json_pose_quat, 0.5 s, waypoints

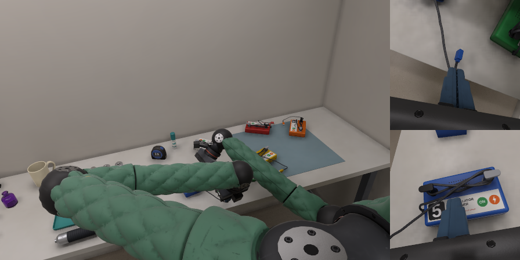R 793 243 43, -13 69 -71, 98 18 0, 0. L 625 154 55, 40 6 -91, 17 -99 1, 0. Camera -66 406 845, 82 -18 -54, -26 -96 -8
{"right": {"position": [0.793, 0.243, 0.043], "rotation": [0.292, -0.591, -0.712, -0.245], "gripper": 0.000}, "left": {"position": [0.625, 0.154, 0.055], "rotation": [0.013, -0.974, -0.084, -0.208], "gripper": 0.000}}

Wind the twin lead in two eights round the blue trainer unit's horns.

{"right": {"position": [0.792, 0.244, 0.035], "rotation": [0.289, -0.593, -0.713, -0.238]}, "left": {"position": [0.599, 0.254, 0.060], "rotation": [0.017, -0.974, -0.098, -0.201]}}
